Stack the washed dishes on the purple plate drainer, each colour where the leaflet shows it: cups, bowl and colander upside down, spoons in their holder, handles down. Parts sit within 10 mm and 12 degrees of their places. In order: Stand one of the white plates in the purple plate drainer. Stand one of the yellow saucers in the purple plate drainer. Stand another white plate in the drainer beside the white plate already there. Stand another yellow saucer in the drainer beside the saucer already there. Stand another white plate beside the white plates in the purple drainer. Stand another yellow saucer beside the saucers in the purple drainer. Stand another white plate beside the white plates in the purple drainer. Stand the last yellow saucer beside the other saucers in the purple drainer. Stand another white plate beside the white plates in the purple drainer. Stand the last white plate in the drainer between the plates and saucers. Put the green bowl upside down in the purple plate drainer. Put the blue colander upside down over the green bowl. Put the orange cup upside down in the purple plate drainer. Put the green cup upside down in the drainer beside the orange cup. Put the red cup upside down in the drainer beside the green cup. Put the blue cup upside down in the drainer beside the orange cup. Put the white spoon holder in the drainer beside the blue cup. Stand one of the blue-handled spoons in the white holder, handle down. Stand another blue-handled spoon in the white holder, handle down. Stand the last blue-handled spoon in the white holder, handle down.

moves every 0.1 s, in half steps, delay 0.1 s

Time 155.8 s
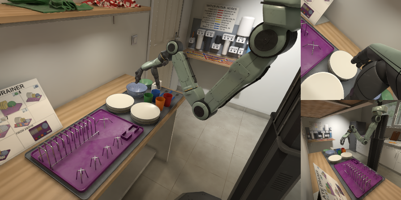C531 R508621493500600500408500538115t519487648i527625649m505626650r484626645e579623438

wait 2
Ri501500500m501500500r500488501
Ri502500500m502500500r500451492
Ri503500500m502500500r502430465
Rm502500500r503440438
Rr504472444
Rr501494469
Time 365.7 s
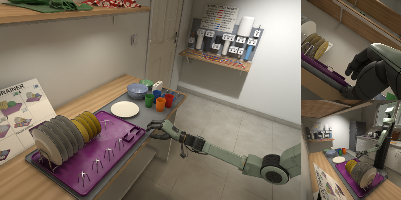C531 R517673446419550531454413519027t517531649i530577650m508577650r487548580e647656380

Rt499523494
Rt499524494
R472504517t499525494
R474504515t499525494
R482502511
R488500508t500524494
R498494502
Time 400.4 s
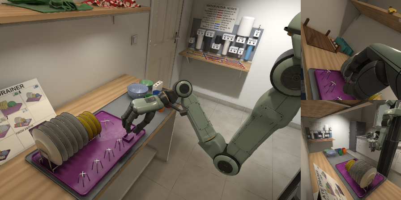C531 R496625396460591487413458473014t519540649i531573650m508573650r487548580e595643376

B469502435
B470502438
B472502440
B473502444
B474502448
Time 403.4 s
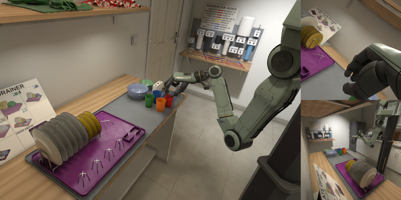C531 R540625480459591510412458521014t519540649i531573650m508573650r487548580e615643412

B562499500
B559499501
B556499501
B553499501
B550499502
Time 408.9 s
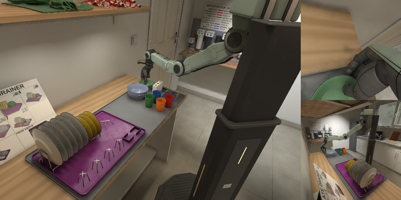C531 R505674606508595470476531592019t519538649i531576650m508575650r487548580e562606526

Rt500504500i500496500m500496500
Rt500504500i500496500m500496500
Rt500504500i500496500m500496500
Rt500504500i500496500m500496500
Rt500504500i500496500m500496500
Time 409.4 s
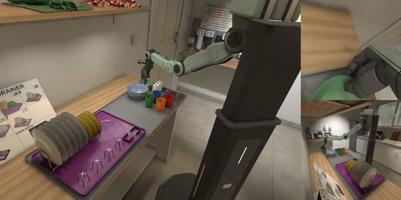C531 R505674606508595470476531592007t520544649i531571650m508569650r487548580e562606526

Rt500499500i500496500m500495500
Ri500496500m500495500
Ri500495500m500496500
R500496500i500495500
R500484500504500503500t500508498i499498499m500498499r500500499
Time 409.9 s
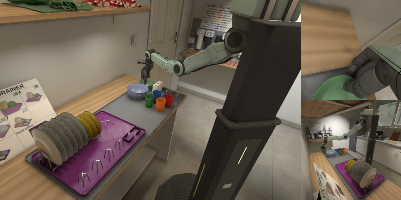C531 R505674606508595470476531592001t520543649i531564650m508563650r487548580e562606526

R500468498507500504500t502518494i498495497m499494496r500500497
R500450498510500502500t503527489i497491495m499489493r500500496
R495436495515496499500t503526489i497489495m499488493
R486428487522490492500i497488495r500500496
R472420476532488484500
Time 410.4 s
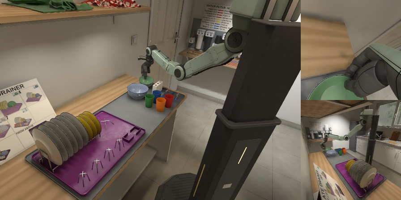C531 R505661606508598481474520594000t520548648i530563649m508562649r487548576e563611522

R453416460541486478500r500500497
R440420443549490481500r500501497
R433430427553496490500
R431442417553500501500r500501497
R431454406551502510500
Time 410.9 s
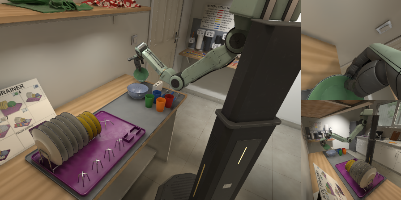C531 R490640593520594526467482593000t520548648i529563649m508562649r487549571e557619504

R432464401549500520500r500501497
R435474397546494526500
R438482394542490527500
R440488392538486526500t502525489r500502499
R441494390534480525500
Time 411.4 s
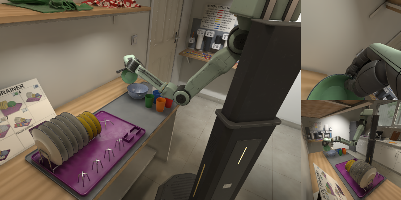C531 R471631567499577564474438574000t520548648i529563649m508561648r487550568e560630481

R443500390532474525500
R447506391528472522500
R449512390525468519500
R451514388521466518500
R453516388517464518500
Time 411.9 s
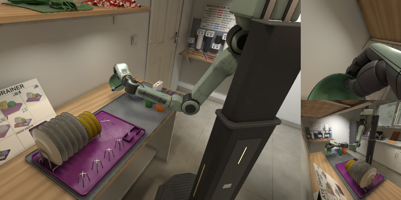C531 R455630537467553578474415547000t520548647i529563649m508561648r487552567e570636468

R453518390515462515500
R455518391514462513500
R457520391510460512500
R457522391506460509500
R459522392505460507500
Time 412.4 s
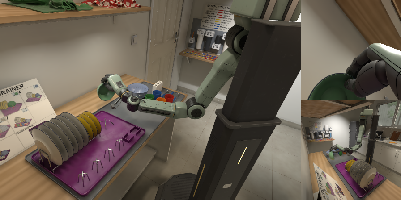C531 R441634506435537566473407526000t520549647i529563649m508562649r487552567e576639462

R459522390503458505500t501524490
R460522394500460502500
R465522401500464502500
R474518419500470500500
R481514443498478498500
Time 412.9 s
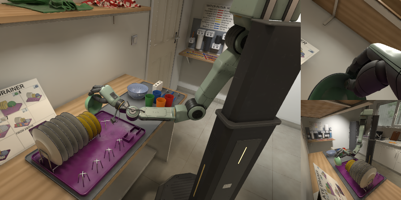C531 R430640476415533540470406514000t520549648i529563649m508562649r487552567e575638459

R488508469498486500500
R497502487
R500500498
hold
hold
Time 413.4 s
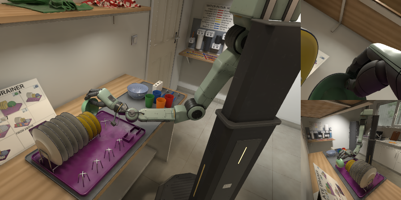C531 R427641470412534533468406512000t520549648i529563649m508562649r487552567e574638458

R502504502500502500500
R503510505500504500500
R505518507500506500500
R506526509500508498500
R508528510500508498500
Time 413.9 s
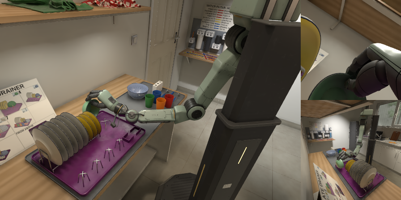C531 R428644471413534536469406513000t520549648i529563649m508562649r487552567e574638458

R508528510500508500500
R505522507
R502516502500502500500
R502512502
R500510500
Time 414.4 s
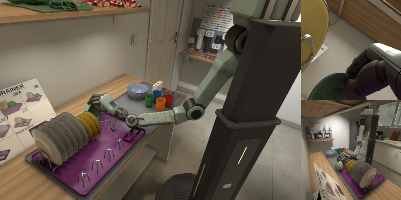C531 R430651473415534540469406514000t520549648i529563649m508562649r487552567e572637458

R500508500
R500508500
hold
Rt500522490m498487493
hold
hold
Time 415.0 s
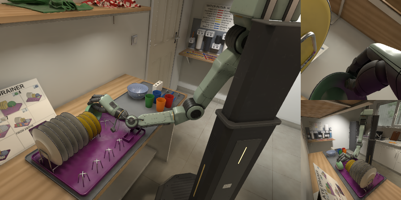C531 R430651473415534540470406514000t520550647i530564649m508562649r487552567e572637458

Rt499516494i500493497m500492496
Rt499510496i500495498m500494497
Rt498507497i500496498m500496498
Rt498505498i499497499m499496498
R500508500t498503499i499498499m500496499
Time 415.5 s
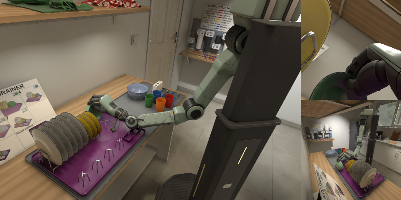C531 R430651473415534540470406514000t519549647i531565649m508564649r487552567e572637458

R502510498t498502500m500497499
R509508496t499501500r500500501
R516504491i500498499r500499502
R527500485t501500500
R537498481498498498500t501499500r500499502
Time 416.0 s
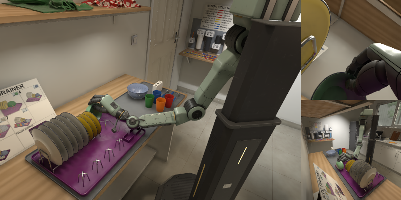C531 R432651472415534540470406515000t518549648i531567650m508566651r487551568e573638457

R539500477499498496500t502500500m500495498r500499502
R539504477r500499502
R535508479498498498500r500499502
R530510482m499495498
R527510485499498496500r500500501
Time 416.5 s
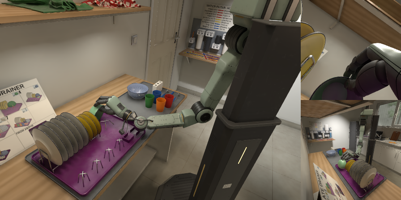C531 R442650466415535539468406515000t520548648i531567650m509567651r487550571e584641457

R523512488i499497500r500500501
R514510491
R509510494500498498500
Rt500504499
hold
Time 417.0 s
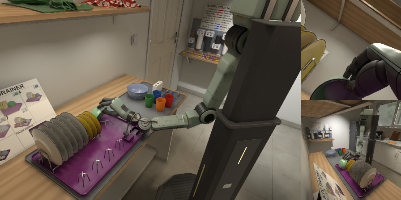C531 R447650463415536538467407514004t520545649i531568651m508568651r487550572e590642458

hold
Rt501499500i500500501m500499500
Rt502499500i500501500m500499500
Ri500499500m500499500
Rt501499500i500498499m500498499
Rt500499500
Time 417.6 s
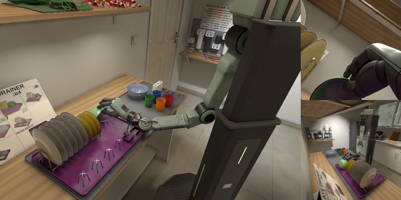C531 R447651463415536538467407514007t521544649i531570652m509570652r487550572e590642458

Rt499499500
Rt499499500
Rt499499500
Rt500499500
Rt500499500
Rt500498500
Ri500499500m500499500
Rt499495500
R502508500t499495500m500498499
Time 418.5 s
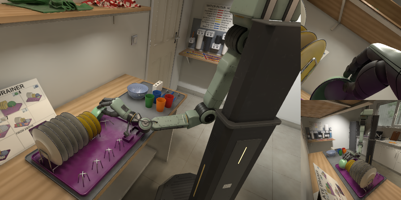C531 R447651463415536538467407514011t520540649i532570652m509570652r487550572e590642458

R504508499t499495500i499498499
R509508498t499494500
R511508496t499494500
R513510495t499493500
R515510495t499494500
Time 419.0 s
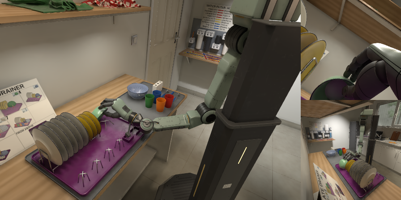C531 R449651463415536538467407514020t519531649i531570651m509570652r487550572e592643458

R515510495
R513510495
R509510496i500499500
R506508499
hold
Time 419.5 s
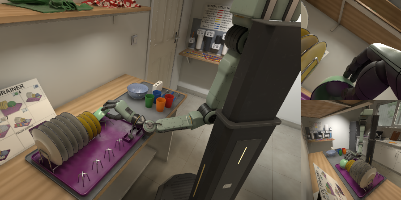C531 R453653461415536538467407514024t518527649i531569651m509570652r487550572e595643458

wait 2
R498504500m500499500
Ri500499500m500499500
Ri500501500m500501500
Rt500499500
Rt500498500i500502500m500501500
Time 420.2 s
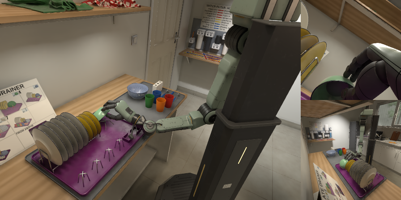C531 R453653461415536538467407514025t518527649i532570652m509571652r487550572e596643458

Rt500497500i500502500m500501500
Rt500495500i499505499m500505499
Rt501494500i500512500m499512499r500499504
Rt501493500i500518498m499515498r500499505
R500500500t501492499i499516498m499515498r500499505
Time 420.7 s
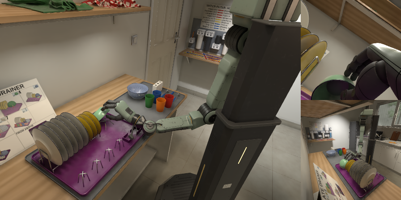C531 R453653461415537538466407514036t518522649i531576651m509577651r487549573e596643458

Rt501491500i499512499m500511499r500500503
Rt501490500i499509500m500510500r500500502
Rt500489500i500509500m500510500
Rt500490500i500509500m500509500r500500501
Rm500506500
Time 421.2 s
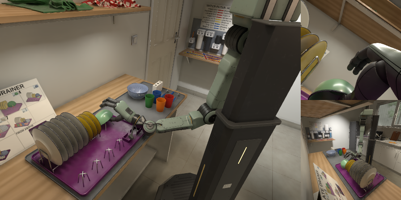C531 R453653461415537538466407514071t519508649i530597650m508597650r487549579e596643458

Rt500496500
R502502500498502498500
R503506496495504493500
R506512493493506486500
R506516491491510482500t501501500
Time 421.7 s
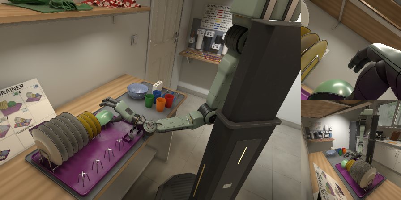C531 R453654461417540538464408517084t519500649i531603650m508603650r487549579e596643458

R508520491492512480500
R506522491490512480500
R506524493488512479500t500501500
R504522493488510479500
R501520496489508482500t500501500
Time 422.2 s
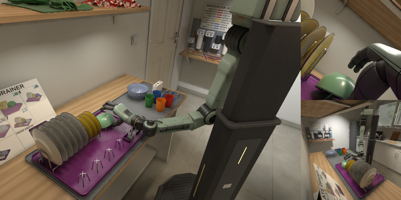C531 R456661459430558542450418530084t520500649i531603650m508603650r487549579e594643457

R500518500493508486500
R502514500494506489500
R502512500495504493500
R502510500
R506508499500500498500t500493500
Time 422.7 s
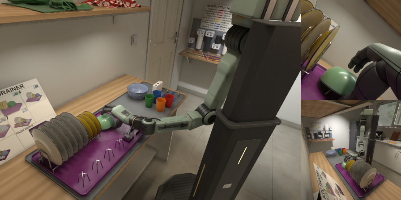C531 R456665458440569541443428539078t520507649i531603650m508603650r487549579e591642455

R513506497500500498500t500491500
R518504493t499488499
R522504492t499487499
R524504493t498486498
R524498491t498484498
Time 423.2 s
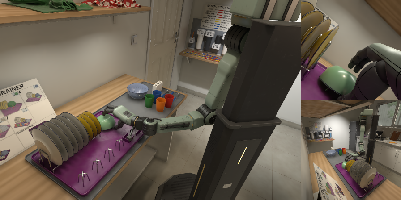C531 R460665457441569541443428540076t521508650i531603650m508603650r487549579e594643456

R522484490498500498500t498484498
R520470490495502493500t498486498
R517456487494502491500t499494498
R513448484489504485500t501506501
R509444484486506479500t501510501
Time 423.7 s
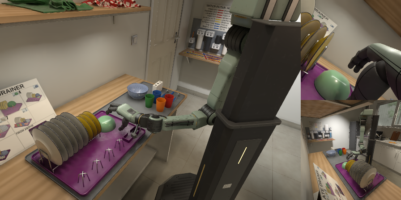C531 R466659454444573539440432542092t518492647i531603650m508603650r487549579e597643456

R504444482483506474500t501510501
R500448482481504472500t500507500
R499454484481504474500t500505500
R498464487484504478500
R499476494491504486500t500503500
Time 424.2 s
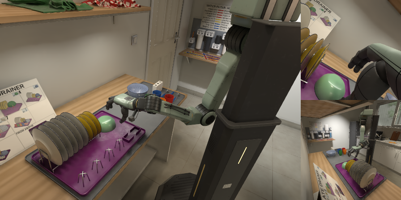C531 R468646448465590527429456555080t519504648i531603650m508603650r487549579e585641451

Rt500503500
R500498500t500503500
hold
hold
hold
R488512500503502505500
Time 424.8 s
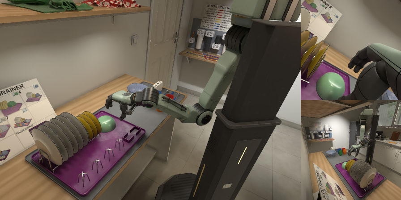C531 R468643447471593524427463558076t520508648i531603650m508603650r487549579e581639449

R473528501507504507500
R455548499510504512500
R444564497511504517500
R451570498511502515500
R465564501508500510500
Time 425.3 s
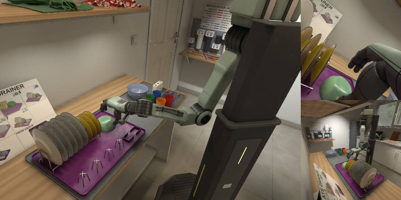C531 R458653447464588531433453557076t519508648i531603650m508603650r487549579e579639448

R479550504503498507500
R490538508501498504500
R495528513
R495518513
R493508513
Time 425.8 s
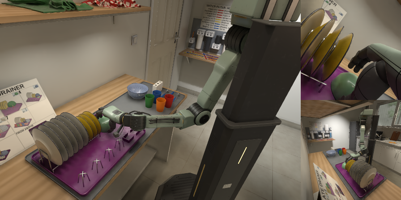C531 R452666449460585535435447555076t519508648i531603650m508603650r487549579e578638449

R493502515
R493498513
R496498511t500501500
R496500507
hold
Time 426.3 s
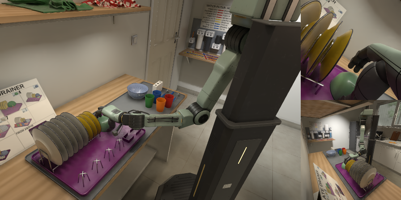C531 R451666453459585534435447555076t520508648i531603650m508603650r487549579e577638450

Rt500502501
R502498498
R506496491
R507492485
R507478483
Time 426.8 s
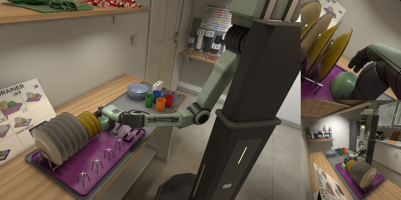C531 R451666452459585534435447555075t520510649i531603650m508603650r487549579e577638449

R511464484t500499499
R523448486497502495500
R535434491492502490500
R548430495489498485500
R557434499489496483500
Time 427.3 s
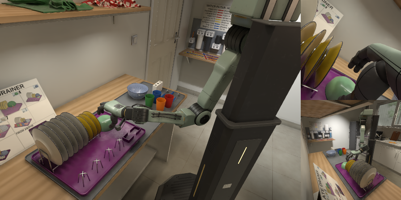C531 R456654448462587532434451557075t520509648i531603650m508603650r487549579e578639449

R551450500491496486500
R535468499492496490500
R516484499
hold
R500500500500500498500
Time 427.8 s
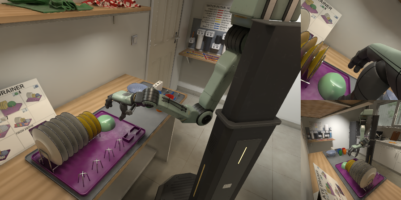C531 R468643447470592523428462558075t520509648i531603650m508603650r487549579e581640450

hold
hold
R504500519499502496500t500503500i500498500m500498500
R507500544498504491500t500507500i500494500m500495500
R511502578495504485500t500510500i500491500m500491500
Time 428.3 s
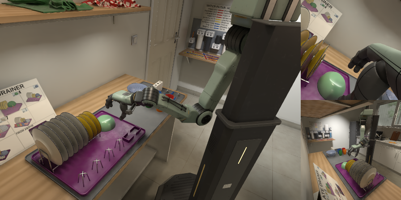C531 R468643449472593523427464558075t520509648i531603650m508603650r487549579e580639450

R517504606492506480500t500511500i500490500m500490500
R520500620490506478500t500511500i500489500m500489500
R523500629490504478500t500510500i500489500m500489500
R524500631490504480500t499509500i500489500m500489500
R527500630489502482500t499508500i500495500m500495500
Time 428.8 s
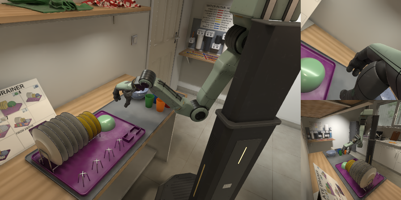C531 R474644477491598516425482563044t520525648i531588650m508588650r487549579e577639458

R527500628489500483500t500502500i500495500m500495500
R525498628491500486500t500502500i500497500m500497500
R527498628490498488500t500499500i500499500m500499500
R527498630490496490500t500504499i500498499m500498499r500500499
R528498632491494494500t500501500i500499500m500499500r500500501
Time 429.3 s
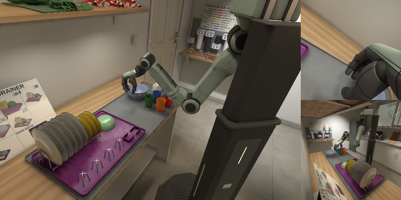C531 R482644513506600505423502564030t519531649i531580650m508580650r487549579e571636473

R529498630491494496500m500499500r500500501
R530498624492494498500t500503500i500499500m500498500r500500499
R528496614494492501500t500501500i500500501m500501500r500499500
R521496586495494503500t500502500i500499500m500499500
R515498556497498504500t500500501i500501500m500501500r500500501
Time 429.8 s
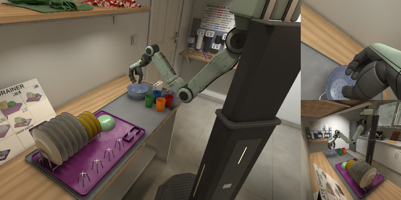C531 R491643548510599496419511558026t520534648i531578650m508578650r487549579e569631492

R507498526
R503498507500500500500i500501500
hold
hold
R491508504500500498500
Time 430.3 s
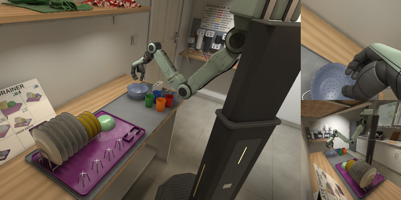C531 R493643555509599494418511556026t519534649i531579650m508579650r487548580e569629497

R482516509497498495500
R470526516495498493500
R460536525494498489500
R453542529493498486500
R453544529492498488500
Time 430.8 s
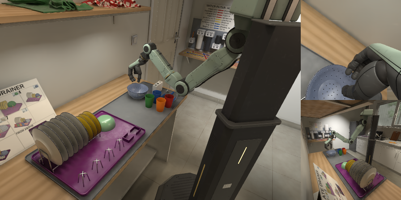C531 R487649559515598490418518555026t519534649i531579650m508579650r487548580e563625501

R458544526494498489500
R463542523496498491500
R474538515497500495500
R489536506498500498500
R498536502
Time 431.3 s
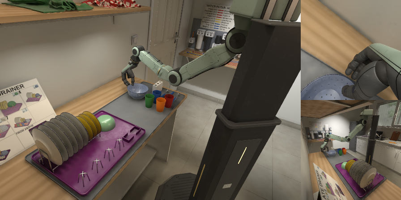C531 R477661565526595483420531551026t519534649i531579650m508579650r487548580e553613508

R502530500
R502522498
R502514498
R502508498
hold
